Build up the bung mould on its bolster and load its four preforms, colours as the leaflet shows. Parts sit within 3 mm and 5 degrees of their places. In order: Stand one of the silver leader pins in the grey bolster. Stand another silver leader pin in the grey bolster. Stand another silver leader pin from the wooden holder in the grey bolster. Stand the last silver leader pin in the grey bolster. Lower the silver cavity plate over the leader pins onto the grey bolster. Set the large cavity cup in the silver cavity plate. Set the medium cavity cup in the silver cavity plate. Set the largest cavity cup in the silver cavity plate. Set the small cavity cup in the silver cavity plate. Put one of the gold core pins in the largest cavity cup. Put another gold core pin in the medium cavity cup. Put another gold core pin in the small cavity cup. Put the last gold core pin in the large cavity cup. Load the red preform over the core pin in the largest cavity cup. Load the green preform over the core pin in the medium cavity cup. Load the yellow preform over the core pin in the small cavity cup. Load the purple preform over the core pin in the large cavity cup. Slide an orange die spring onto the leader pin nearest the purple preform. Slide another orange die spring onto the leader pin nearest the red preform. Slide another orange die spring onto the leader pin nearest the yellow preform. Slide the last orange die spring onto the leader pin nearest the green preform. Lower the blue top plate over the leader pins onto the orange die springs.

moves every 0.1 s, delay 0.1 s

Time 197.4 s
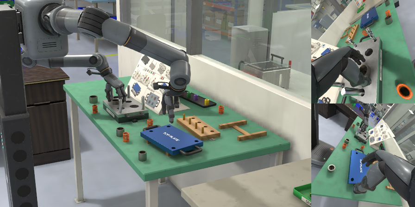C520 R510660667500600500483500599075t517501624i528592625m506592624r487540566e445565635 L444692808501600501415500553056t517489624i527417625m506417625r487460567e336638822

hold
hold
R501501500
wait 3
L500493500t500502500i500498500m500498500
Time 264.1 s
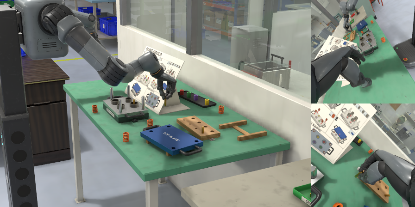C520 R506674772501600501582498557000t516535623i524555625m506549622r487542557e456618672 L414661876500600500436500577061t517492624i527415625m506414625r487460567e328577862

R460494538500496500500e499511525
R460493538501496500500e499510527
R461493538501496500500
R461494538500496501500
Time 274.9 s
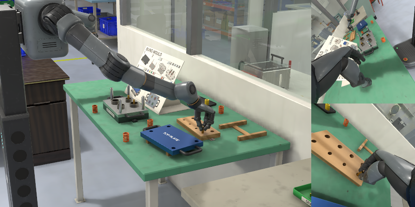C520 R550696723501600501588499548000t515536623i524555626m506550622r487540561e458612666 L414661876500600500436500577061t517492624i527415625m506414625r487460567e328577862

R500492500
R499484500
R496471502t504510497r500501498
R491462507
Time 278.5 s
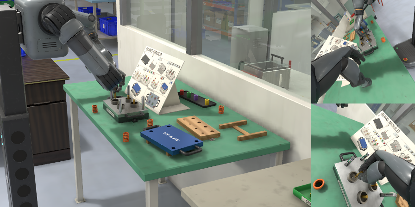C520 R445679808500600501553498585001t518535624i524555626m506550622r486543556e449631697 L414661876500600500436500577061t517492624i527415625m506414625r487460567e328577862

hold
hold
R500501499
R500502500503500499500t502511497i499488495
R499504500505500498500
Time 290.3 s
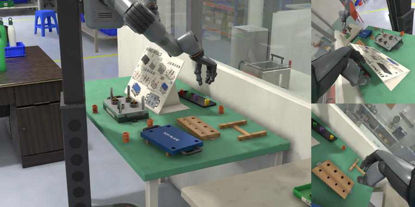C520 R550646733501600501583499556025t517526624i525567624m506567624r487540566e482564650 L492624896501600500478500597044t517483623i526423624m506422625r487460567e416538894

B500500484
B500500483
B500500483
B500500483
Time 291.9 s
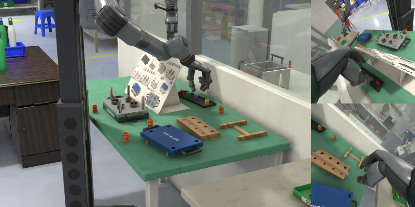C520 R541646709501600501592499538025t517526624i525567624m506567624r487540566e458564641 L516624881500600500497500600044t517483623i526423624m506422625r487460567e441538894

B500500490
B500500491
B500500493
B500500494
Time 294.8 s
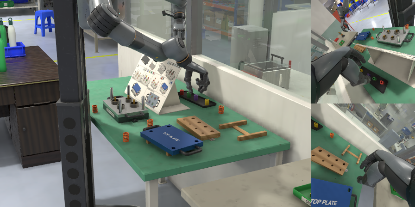C520 R539646704501600501594499534025t517526624i525567624m506567624r487540566e453564640 L527635877500600500502500600044t517483623i526423624m506422625r487460567e451548894

L512541500
L509541499501501500500
L505541499
L502541499
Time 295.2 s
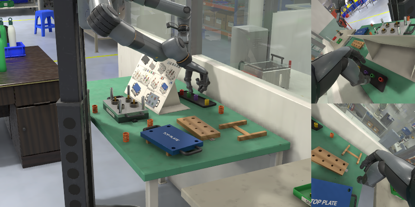C520 R539646704501600500594499534025t517526624i525567624m506567624r487540566e453564640 L532655877499600500503500600044t517483623i526423624m506422625r487460567e458569890

L500542500
L500541500
L500541500e513522487
L500541500
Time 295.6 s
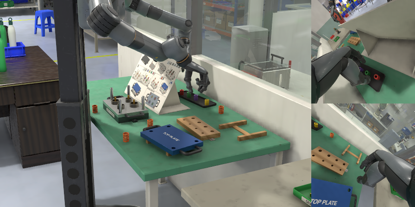C520 R538646704501600500594499534025t517526624i525567624m506567624r487540566e453564640 L532673877500600500503500600044t517483623i526423624m506422625r487460567e463581884

L499540500
L499540500
L500533500
L500522500
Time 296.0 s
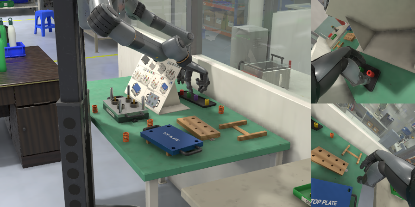C520 R539646704501600500594499534025t517526624i525567624m506567624r487540566e453564640 L532689877500600499503501600044t517483623i526423624m506422625r487460567e471590875

L500511500
hold
hold
hold
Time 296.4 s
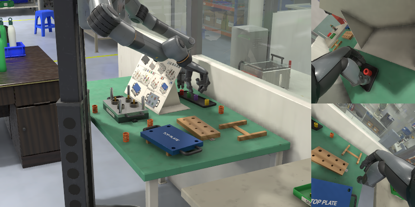C520 R539646704501600500594499534025t517526624i525567624m506567624r487540566e453564640 L532692877500600500503500600044t517483623i526423624m506422625r487460567e473592873

hold
L501503499t500497501i500502501m500503500
L503507498t500495501i500504501m500505500
L504513498t500495500i500504500m500505500
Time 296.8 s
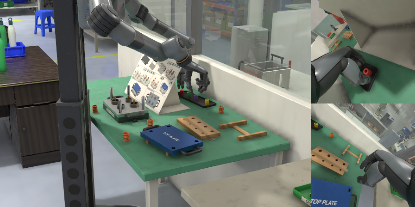C520 R539646704501600500594499534025t517526624i525567624m506567624r487540566e453564640 L532693877500600500503500600041t517482624i526424625m506424625r487460567e473592873

L503517498t500495500i499506500m500505500
L501515498501500500500t500495500i499506500m500505500
L500509499t500496500m500505500
Lt500495500i499506500m500505500
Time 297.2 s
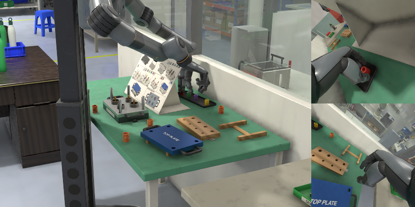C520 R539646704501600500594499534025t517526624i525567624m506567624r487540566e453564640 L533699876500600500503500600028t517476624i525431625m506431625r487460567e480595866

Lt500495500i499506500m500505500
L500500501t500495500i499506500m500505500
Lt500495500i499506500m500505500
Lt500495500i499507500m500505500
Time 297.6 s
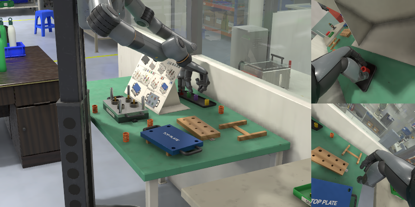C520 R538646704501600500594499534025t517526624i525567624m506567624r487540566e453564640 L533700877500600500503500600017t517471624i525438625m506436625r487460567e481595865

Lt500498499i500502499m500501499
Lt500494498i500503499m500502499r500500499
Lt501489497i500504498m500503498r500500497
Lt501488497i500505498m500505498
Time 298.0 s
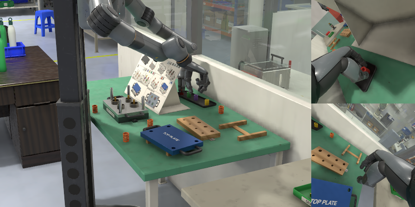C520 R539646704501600501594499534025t517526624i525567624m506567624r487540566e453564640 L533700877500600501503499600015t517470624i525440625m506438625r487460567e481595865

Lr500500497
Lt501489497i499506498m500506498r500500497
Lr500500497
L500499500r500500497
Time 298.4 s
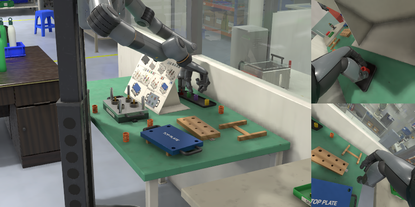C520 R539646704501600501594499534025t517526624i525567624m506567624r487540566e453564640 L533700877500600500503500600013t517469624i525440625m506438624r487460562e481595865

L500494500
L500486500r500500497
L499474501
L499464501e474480529
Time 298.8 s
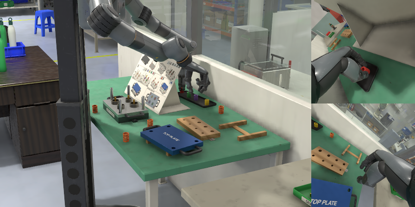C520 R539646704501600501594499534025t517526624i525567624m506567624r487540566e453564640 L533696877500600501503499600013t517469624i525440625m506438625r487460559e477594869

L499456500499500500500t502489497r500499498
L499451498
L498448498
L498446499r500498499
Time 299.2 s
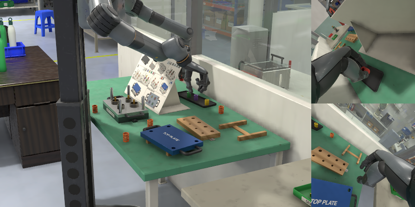C520 R539646704501600501594499534025t517526624i525567624m506567624r487540566e453564640 L533676877500600501503499600013t517469624i525440625m506438624r487459557e466584881

L498445499e484465519
L499445499e488463516
L499445499e488463513
L497446499e490460511
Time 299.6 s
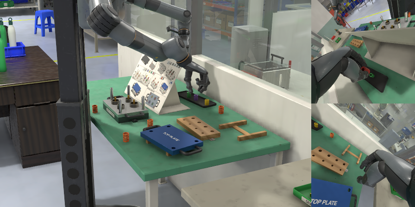C520 R539646704501600501594499534025t517526624i525567624m506567624r487540566e453564640 L532652876500600501503499600013t517469624i525440625m506438624r486457556e458569890

L492447497e487455509
L487450494
L481463490499502500500
L477477487499504500500
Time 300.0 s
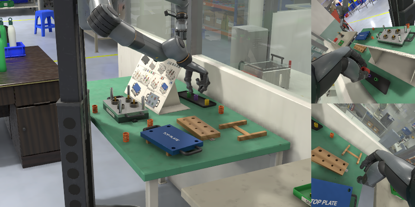C520 R539646704501600501594499534025t517526624i525567624m506567624r487540566e453564640 L527631874500600501504499600013t517469624i525440625m506438624r486457556e453549894

L474485484499506501500e487474498
L468492479499507501500e473500501
L459499474499508501500e458517501
L457505471500508500500e459523499
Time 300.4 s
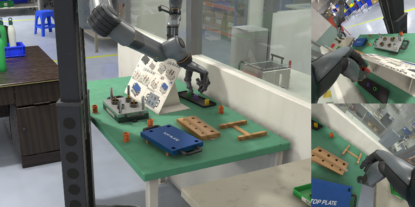C520 R539646704501600501594499534025t517526624i525567624m506567624r487540566e453564640 L515626865500600500513500599013t517469624i525440625m506438624r486457556e445539893

L459512467500509500500e465527496
L467519463500511500500e484518497
Re500500500 L474526460500514500500e505504501
L482531459500515500500
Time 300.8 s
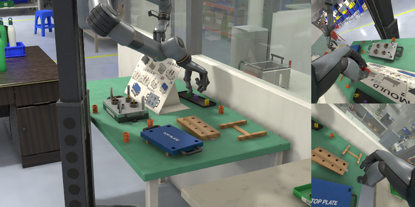C520 R538646704501600500594499534025t517526624i525567624m506567624r487540566e453564640 L498632851500600501528499596013t517469624i525440625m506438624r486457556e431548892

L487534460499514501500
L488535461499514501500
L487535462500513500500
L486535460499513499500
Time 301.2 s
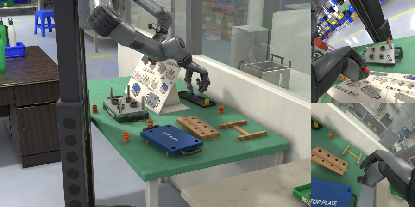C520 R539646704501600500594499534025t517526624i525567624m506567624r487540566e453564640 L493647833499600501548500588013t517469624i525440625m506438624r486457556e443551894

L485535459499513500500
L484534459500514500500
L484533460500515500500
L480528463500512500500
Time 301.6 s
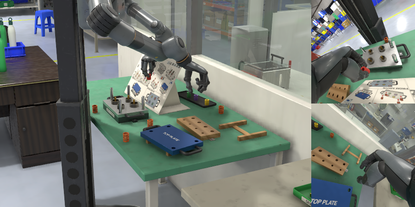C520 R538646704501600500594499534025t517526624i525567624m506567624r487540566e453564640 L486662816500600500565500576013t517469624i525440625m506438624r486457556e448574889

L474523467500507500500
L468517471499503500500
L465513474499502500500
L471512480500502499500
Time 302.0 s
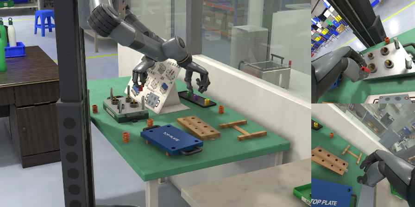C520 R539646704501600500594499534025t517526624i525567624m506567624r487540566e453564640 L475672802499600500572501569013t517469624i525440625m506438624r486457556e448588882

L481514486
L491512493
L497508498
hold
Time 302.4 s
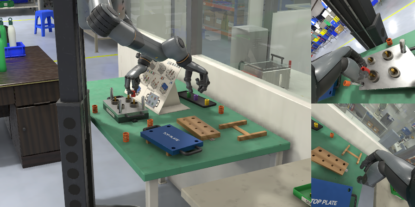C520 R539646704501600501594499534025t517526624i525567624m506567624r487540566e453564640 L468677797500600500573500568013t517469624i525440625m506438624r486457556e444593878

hold
hold
L500501500
L501503501
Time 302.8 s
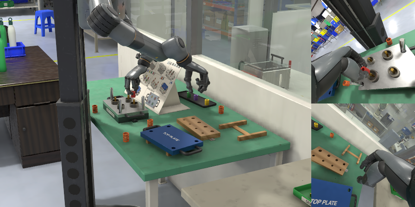C520 R539646704501600500594499534025t517526624i525567624m506567624r487540566e453564640 L468677797500600500573500568013t517469624i525440625m506438624r486457556e444593878

L501504502e497501498
L501504502500500499500
L501505502
L501505502499500499500
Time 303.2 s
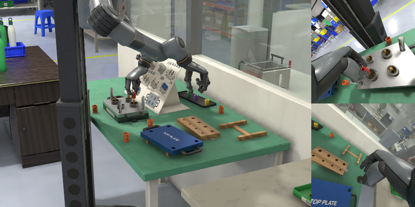C520 R539646704501600501594499534025t517526624i525567624m506567624r487540566e453564640 L468679798501600500573499568013t517469624i525440625m506438624r486457556e443593877

L501505502499500499500
L500505501t500489497
L500506500
L500506500
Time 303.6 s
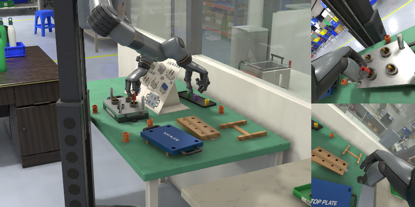C520 R539646704501600501594499534025t517526624i525567624m506567624r487540566e453564640 L469681799502600499573499568013t517469624i525440625m506438625r486457556e443593877

L500505500
L500505500
L500505500
L500505500
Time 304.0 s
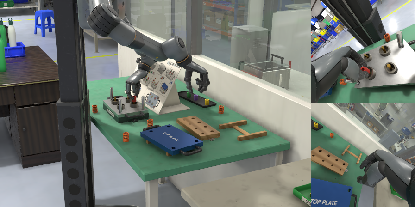C520 R539646704501600501594499534025t517526624i525567624m506567624r487540566e453564640 L469684799502600499573499568013t516469624i525440625m506438625r486457556e444594876

L500505500
L500506500
L500506500
L500505500
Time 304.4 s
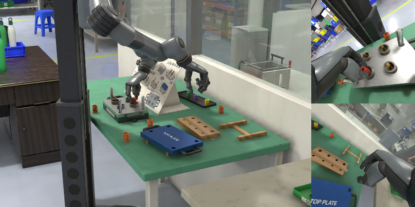C520 R539646704501600500594499534025t517526624i525567624m506567624r487540566e453564640 L469686799502600499573499568013t516469624i525440625m506438625r486457556e444595876

L500505500
L500505500
L500504500
hold
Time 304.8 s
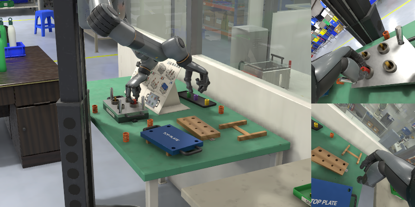C520 R539646704501600500594499534025t517526624i525567624m506567624r487540566e453564640 L469688799502600499573499568013t516469624i525440625m506438625r486457556e444596875

L500501500
hold
Lt502489497
Lt501493498i500503499m500504498
L500499500t500499500i500501500m500501500
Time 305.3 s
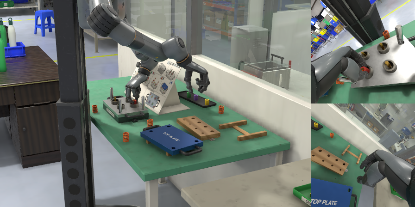C520 R539646704501600500594499534025t517526624i525567624m506567624r487540566e453564640 L469689799502600499573499568013t516469624i525440625m506438625r486457556e444596874

L500498500t500501500i500499500m500499500
Lt500501500i500498500m500498500
Lt500501500i500498500m500498500
Lt500502500i500497500m500497500
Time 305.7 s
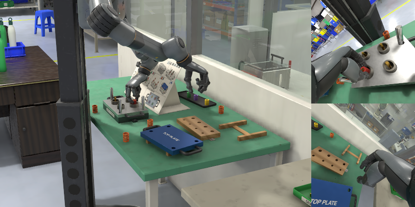C520 R539646704501600501594499534025t517526624i525567624m506567624r487540566e453564640 L469688799502600499573499568017t516471624i525439625m506436625r486457556e444596875

Lt500506500i501492500m500493500r500501503
Lt500509500i501489500m500491500r500502506
Lr500502507
Lr500501506
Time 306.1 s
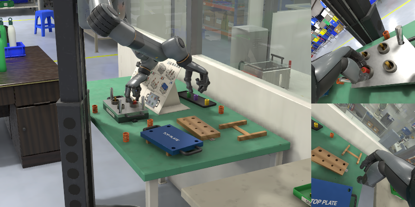C520 R539646704501600501594499534025t517526624i525567624m506567624r487540566e453564640 L469688799502600499573499568030t516476624i526431625m506429625r487458559e444596875

Lr500501505
Lt501499500i500501500m500501500
L502494501t501503500i500497500m500497500
L504487503
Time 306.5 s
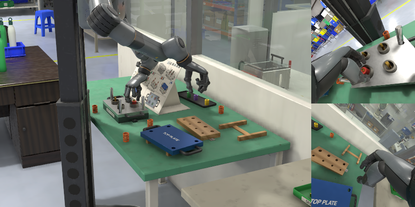C520 R539646704501600501594499534025t517526624i525567624m506567624r487540566e453564640 L469688799502600499573499568037t516480624i526427625m506426625r487460566e444596875

L516480511500499500500
L529475521500498500500
L536471528500497500500i500499500
L534470530500496500500e509477516
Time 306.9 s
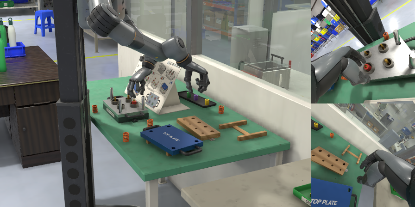C520 R538646704501600501594499534025t517526624i525567624m506567624r487540566e453564640 L476680803502600499572499569043t517483624i526424625m506423625r487460566e447591879

L529469530500492500500
L522468530500487501500
L518465531501484501500
L517462534501483501500
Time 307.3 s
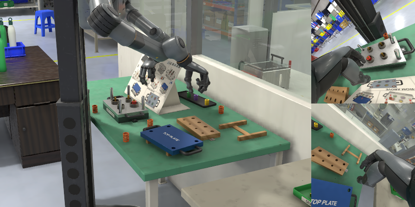C520 R539646704501600501594499534025t517526624i525567624m506567624r487540566e453564640 L488667816502600499563499577043t517483624i526423625m506423625r487460566e448579887

L516461535500482500500
L516460536500482500500e490444511
L516461535500483501500
Re500500500 L516462534500484501500e489454502
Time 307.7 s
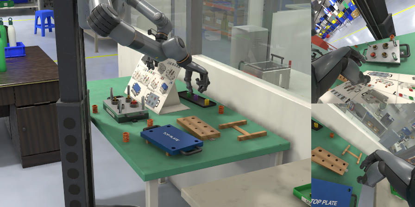C520 R539646704501600501594499534025t517526624i525567624m506567624r487540566e453564640 L495650830502600500542499591044t517483624i526423625m506423625r487460566e444557893

Re501500500 L519464532500483500500e482472499
L521466532500482500500
L527471533500483501500
L535477533500485501500
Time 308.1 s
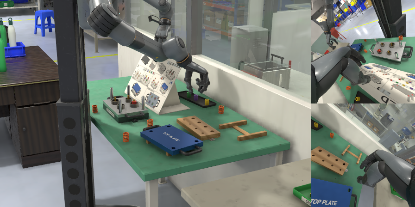C520 R539646704501600501594499534025t517526624i525567624m506567624r487540566e453564640 L503634844501600500518500598044t517483624i526423625m506423625r487460566e437544893

L543484529500488501500e522497502
L548492525500490501500e534489501
L549500523501490500500e537499501
Re500499500 L547506520501489500500e526523500
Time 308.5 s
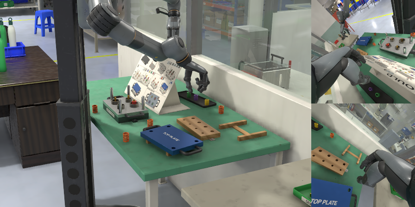C520 R538646704501600500594499534025t517526624i525567624m506567624r487540566e453564640 L519627856500600500500500600044t517483624i526423625m506423625r487460566e444543894

L541517517500491499500e523540498
L532534514500494499500e522547495
L523545509e520544492
L513553503500499500500
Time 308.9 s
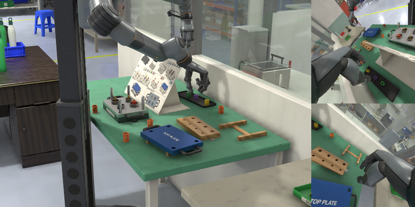C520 R538646704501600501594499534025t517526624i525567624m506567624r487540566e453564640 L538634864500600500487500599044t517483624i526423625m506423625r487460566e455557893

L506556500
L502557499
L501556499
L501556500
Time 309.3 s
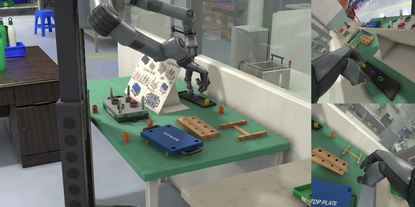C520 R539646704501600500594499534025t517526624i525567624m506567624r487540566e453564640 L542657866499600500485500599044t517483624i526423625m506423625r487460566e461574887

L501553501
L501548500
L500541500e516518482
L499537499
